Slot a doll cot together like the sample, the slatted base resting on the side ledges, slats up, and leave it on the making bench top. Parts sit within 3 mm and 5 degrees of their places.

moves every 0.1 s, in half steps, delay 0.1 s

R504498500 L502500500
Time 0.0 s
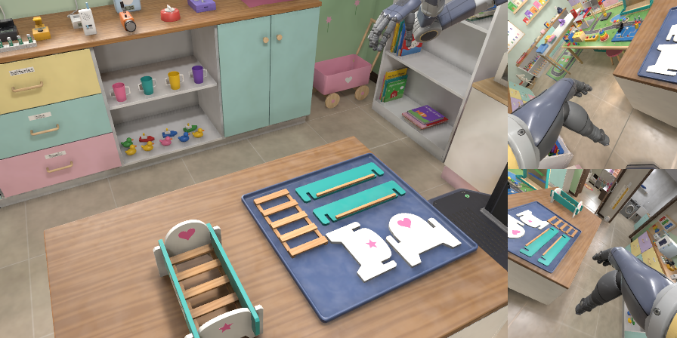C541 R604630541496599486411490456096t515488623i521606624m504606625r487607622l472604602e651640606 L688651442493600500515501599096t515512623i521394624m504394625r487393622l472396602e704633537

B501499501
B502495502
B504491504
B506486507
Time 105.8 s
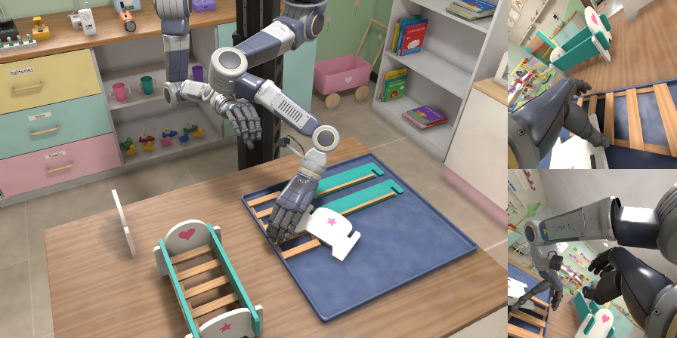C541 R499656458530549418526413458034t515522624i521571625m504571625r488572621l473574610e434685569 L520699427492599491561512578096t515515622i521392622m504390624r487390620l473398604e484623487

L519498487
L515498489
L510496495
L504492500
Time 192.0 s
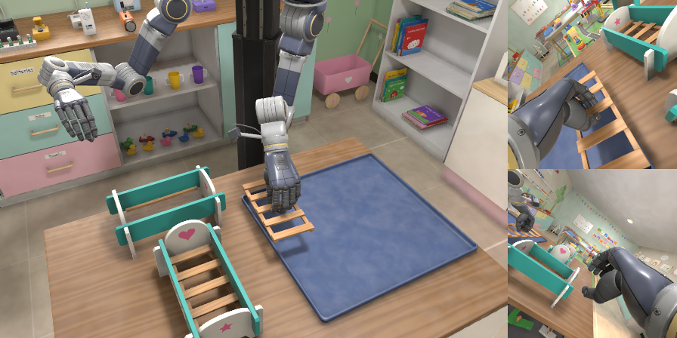C541 R395655463535577446543436436034t515522625i521572625m504571626r488571622l473574609e393670565 L510687433491599492470505595016t515467624i521437625m504436624r487438622l473439609e519682526

L448428508502536500500
L448428508502536500500
L448428506500534500500
L448428506500534500500e456462451
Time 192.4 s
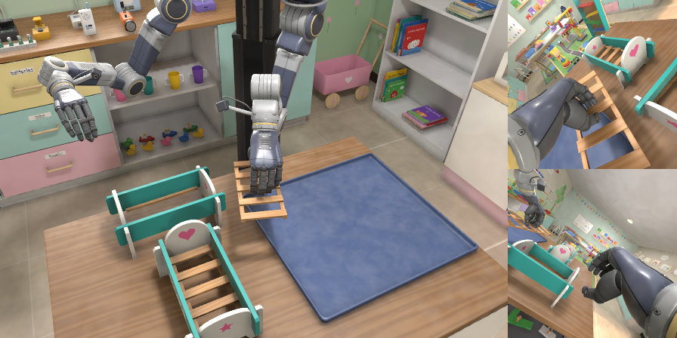C541 R395655463535577446543436436034t515522625i521572625m504571626r488571622l473574609e393670565 L500673435490599495493504600016t515467624i521437625m504436624r487438622l473439609e511678516

L448428508502534500500
L448430508502536502500
L448442508500536502500
L448458508500536500500
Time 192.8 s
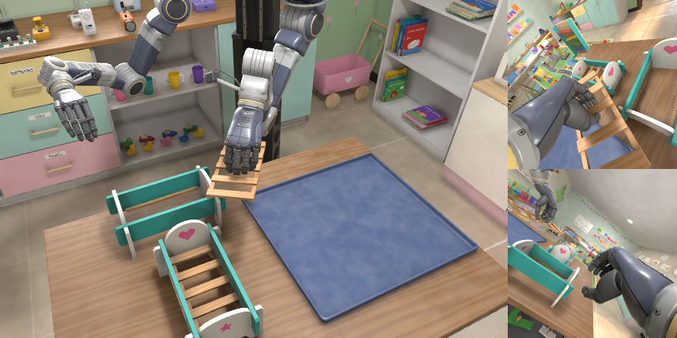C541 R395655463535577446543436436034t515522625i521572625m504571626r488571622l473574609e393670565 L487656436489599499523503597016t515467624i521437625m504436624r487438622l473439609e503669505

L446478508500536500500
L446496508502536500500m500501500
L444512506502536502500
L444522506500536502500
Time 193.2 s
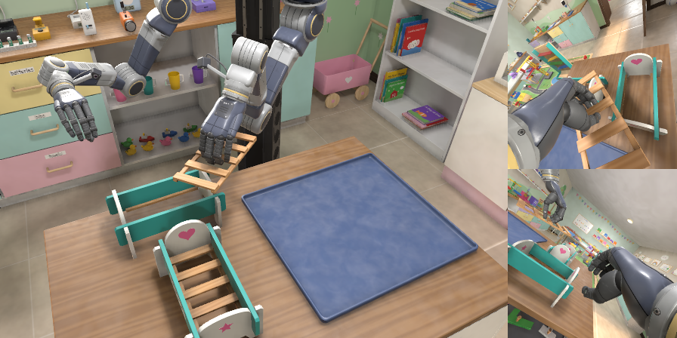C541 R395655463535577446543436436034t515522625i521572625m504571626r488571622l473574609e393670565 L475651438490599503548502588016t515467624i521437625m504436624r487438622l473439609e499663501

L446528508500536500500
L444528508500536500500
L444528508500538502500
L444526508500538502500
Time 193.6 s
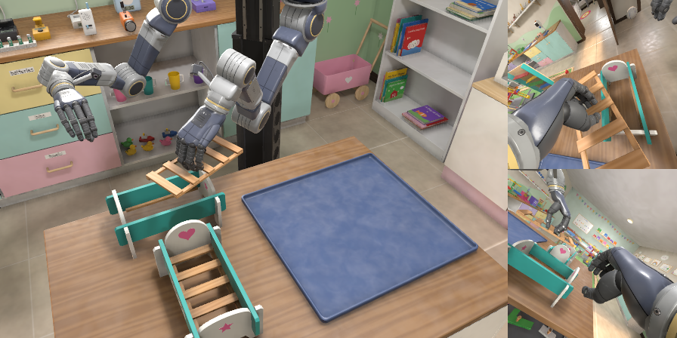C541 R395655463535577446543436436034t516522625i521572625m504571626r488571622l473574609e393670565 L462656439491599506570502571016t515467624i521437625m504436625r487438622l473439609e498663502

L448526508502534500500
L450528508500532500500
L458530507500528502500
L470530506500522502500
